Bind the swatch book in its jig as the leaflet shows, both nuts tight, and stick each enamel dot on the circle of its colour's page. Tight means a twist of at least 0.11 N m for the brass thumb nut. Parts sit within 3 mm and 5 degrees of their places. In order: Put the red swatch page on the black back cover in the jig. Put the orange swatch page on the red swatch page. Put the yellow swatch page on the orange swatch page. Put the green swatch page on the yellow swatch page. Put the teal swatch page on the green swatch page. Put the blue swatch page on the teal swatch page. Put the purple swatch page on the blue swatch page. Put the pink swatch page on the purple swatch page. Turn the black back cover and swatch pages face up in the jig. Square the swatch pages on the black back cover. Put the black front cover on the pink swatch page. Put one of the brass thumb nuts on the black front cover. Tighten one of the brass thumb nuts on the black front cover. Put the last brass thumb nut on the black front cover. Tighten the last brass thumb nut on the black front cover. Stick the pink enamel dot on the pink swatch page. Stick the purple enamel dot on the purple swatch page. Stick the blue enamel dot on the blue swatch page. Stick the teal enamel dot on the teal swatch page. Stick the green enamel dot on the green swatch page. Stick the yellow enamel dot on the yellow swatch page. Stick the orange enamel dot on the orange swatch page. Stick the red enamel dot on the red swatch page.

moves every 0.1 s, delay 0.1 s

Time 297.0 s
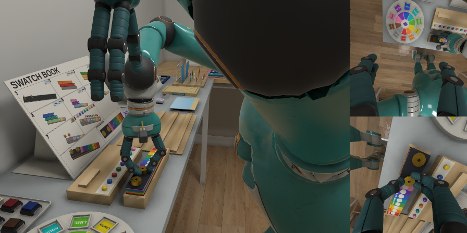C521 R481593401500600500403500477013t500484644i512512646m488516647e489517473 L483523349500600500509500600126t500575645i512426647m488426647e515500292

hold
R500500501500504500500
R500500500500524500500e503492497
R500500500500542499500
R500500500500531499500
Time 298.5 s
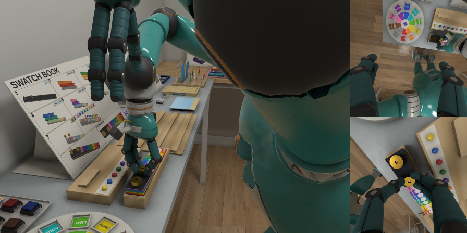C521 R481593400500600500421500561012t500484644i512511646m488515646e491511471 L483523349500600500509500600126t500575645i512426647m488426647e515500292

R501500501500504500500
R501500500500524500500
R500500500500542500500
R500500500500533499500i500487494e504491496
hold
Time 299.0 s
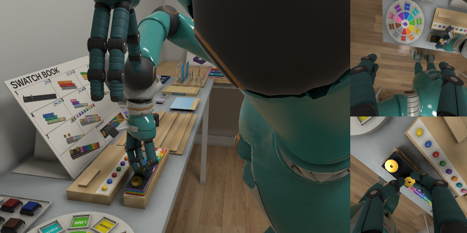C521 R481593400500600500446500584012t500484644i512511646m488515646e492509470 L483523349501600500509500600126t500575645i512426647m488426647e515500292

R501500500500502500500
hold
hold
R501500500500519500500
R500500500500535500500
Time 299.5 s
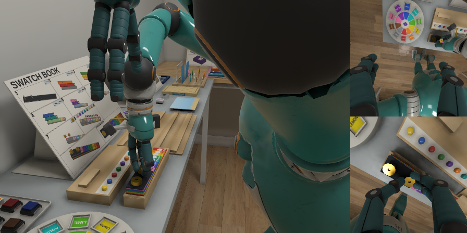C521 R481593400500600500455500589012t500484644i512511646m488516646e493508469 L483523349500600500509500600126t500575645i512426647m488426647e515500292

R500500500499526500500
Rt500523489m500476489
Ri500490496
hold
Rt500518492i500494497m500481492
